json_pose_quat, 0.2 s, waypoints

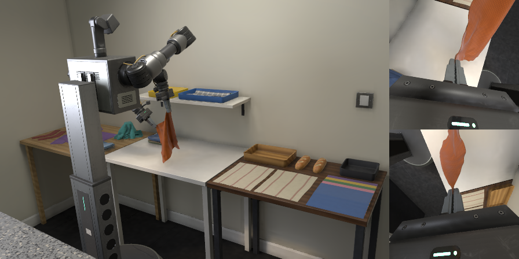R 399 -117 1162, 7 -18 -98, 100 6 6, 2. L 430 51 1034, 30 -62 -73, -95 -27 -16, 2. Base. Camera -1066 -1552 1645, 73 62 -29, 63 -77 -6
{"right": {"position": [0.399, -0.117, 1.162], "rotation": [0.085, 0.685, 0.722, -0.040], "gripper": 0.002}, "left": {"position": [0.430, 0.051, 1.034], "rotation": [0.160, 0.723, -0.583, 0.334], "gripper": 0.002}, "base": [0.000, 0.000, 0.000]}

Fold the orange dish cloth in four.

{"right": {"position": [0.390, -0.125, 1.152], "rotation": [0.074, 0.695, 0.714, -0.026], "gripper": 0.000}, "left": {"position": [0.423, 0.056, 1.042], "rotation": [0.138, 0.719, -0.616, 0.291], "gripper": 0.000}}
